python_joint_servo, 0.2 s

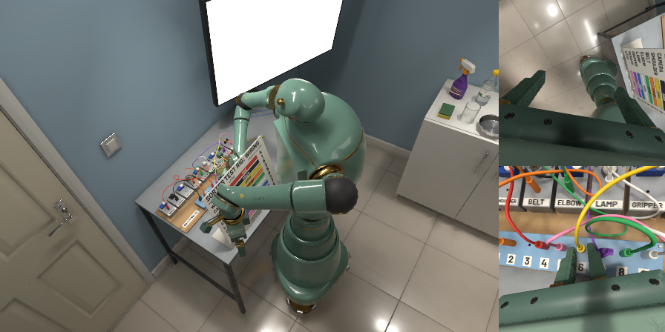R joints 39 55 -88 113 34 -92 142, 366 -322 56, 46 -33 -82, -57 -82 1, 18. L joints -9 145 20 113 164 -84 55, 378 288 500, 0 0 -100, 0 -100 0, 110. Torso joints 414. Base. Camera 395 840 1487, -10 -63 -77, -96 27 -10
right.servo_j([0.675, 0.964, -1.539, 1.969, 0.587, -1.605, 2.482])
right.gripper.move(0.018)
left.servo_j([-0.156, 2.525, 0.345, 1.977, 2.869, -1.467, 0.959])
left.gripper.move(0.110)
torso.move(0.414)
base.move(0.000, 0.000, 0.000)

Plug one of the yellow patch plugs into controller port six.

right.servo_j([0.677, 0.972, -1.535, 1.985, 0.596, -1.616, 2.482])
right.gripper.move(0.019)
left.servo_j([-0.155, 2.525, 0.345, 1.978, 2.869, -1.466, 0.960])
